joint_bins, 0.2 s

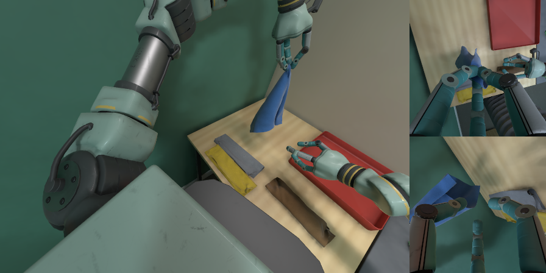R joints 78 47 -94 119 -139 30 82, 522 -30 164, 44 75 -50, -87 20 -46, 39, tips 0 -28 147, 24 14 147, -24 14 147. L joints 117 28 -96 67 -94 98 -73, 624 132 395, 23 -34 -91, 8 -93 36, 0, tips 0 7 148, 7 -2 149, -8 -5 149. Torso joints 361. Base. Camera 86 49 591, 49 41 -77, 64 -77 0

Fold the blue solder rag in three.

138 126 118 123 150 117 117 71 128 128 128 128 128 128 128 128 128 128 129 128 129 131 131 109 0 128 128 128 128 128 128 128 128 128 128 128 128 128
